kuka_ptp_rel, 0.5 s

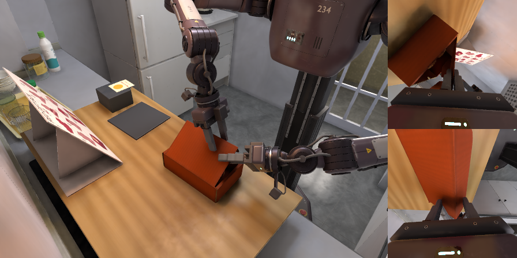R joints 97 30 -104 94 -58 14 61, 511 -21 219, 2 37 -93, -99 -10 -6, 50. L joints 33 49 -58 102 -19 9 -9, 537 22 198, 42 -86 -29, 59 2 81, 5. Torso joints 864. Camera 938 313 711, -54 -55 -64, -71 70 -1

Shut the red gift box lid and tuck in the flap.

R: PTP_REL {A1 -4.55, A2 10.78, A3 -7.02, A4 20.99, A5 23.06, A6 -37.57, A7 -11.37}
R: GRIP(50.1)
L: PTP_REL {A1 -4.17, A2 -0.20, A3 -2.18, A4 -0.84, A5 9.15, A6 2.68, A7 -13.14}
L: GRIP(0.0)
